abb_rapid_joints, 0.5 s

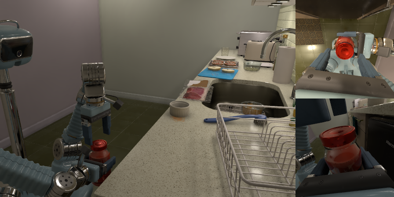R joints -27 -3 -19 131 71 62 58, 371 -14 816, 9 98 -17, 100 -9 0, 79. L joints -28 28 39 61 -27 114 -138, 369 -30 921, 0 0 -100, -29 -96 0, 80. Torso joints 236. Camera 728 -675 1315, -25 91 -33, 96 27 1
T_ROB_R: MoveAbsJ [-26.5,-3.2,-19.1,130.7,71.3,61.7,58.3], vmax, fine, tool0;
T_ROB_R: g_MoveTo 79.2;
T_ROB_L: MoveAbsJ [-28.4,27.9,39.2,60.7,-27.5,114.0,-137.6], vmax, fine, tool0;
T_ROB_L: g_MoveTo 80.0;
Set_torso [236.3];

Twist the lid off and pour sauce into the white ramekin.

T_ROB_R: MoveAbsJ [-26.6,-3.3,-19.1,130.6,71.2,61.7,58.5], vmax, fine, tool0;
T_ROB_R: g_MoveTo 69.3;
T_ROB_L: MoveAbsJ [-26.1,26.2,39.4,66.8,-26.2,109.6,-137.1], vmax, fine, tool0;
